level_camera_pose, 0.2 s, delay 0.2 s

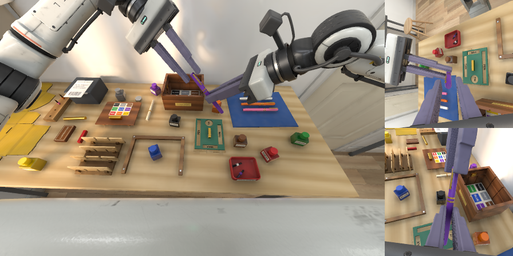R 58 271 299, -64 71 30, 42 0 91, 12. L -4 212 327, 65 70 -29, -75 65 -9, 29. Base. Head 0 56. Camera 453, 0 83 56, 100 0 0
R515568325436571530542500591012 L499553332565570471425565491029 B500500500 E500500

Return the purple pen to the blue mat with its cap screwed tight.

R517569326438573530549506587000 L493546335565570470425565491029 E499500
